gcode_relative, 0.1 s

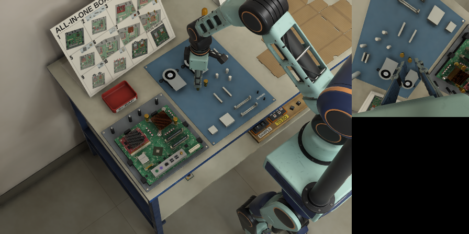R 510 79 76, -1 1 -100, -71 71 1, 28. Base. Camera -184 678 1521, 38 -27 -88, -61 -80 -2

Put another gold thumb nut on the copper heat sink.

G91 G1 X-0.1 Y-0.3 Z-1.5
